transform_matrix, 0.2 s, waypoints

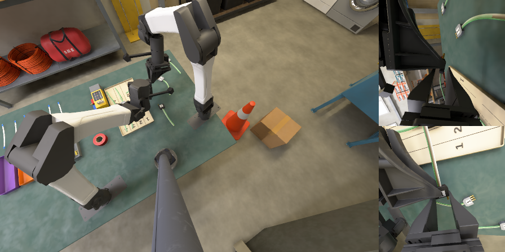R 356 -191 101, -10 27 -96, 97 -17 -15, 31. L 347 -172 99, 88 -35 -33, -21 35 -91, 27. Camera -118 -37 619, 27 -24 -93, -66 -75 0
right matrix: 0.205 0.974 -0.096 0.356 0.948 -0.174 0.266 -0.191 0.242 -0.146 -0.959 0.101; gripper: 0.031
left matrix: -0.437 -0.206 0.875 0.347 -0.868 0.353 -0.350 -0.172 -0.236 -0.913 -0.333 0.099; gripper: 0.027

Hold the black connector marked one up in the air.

right matrix: 0.205 0.974 -0.096 0.356 0.948 -0.173 0.266 -0.191 0.242 -0.145 -0.959 0.101; gripper: 0.021
left matrix: -0.437 -0.205 0.876 0.349 -0.868 0.351 -0.351 -0.174 -0.235 -0.914 -0.332 0.099
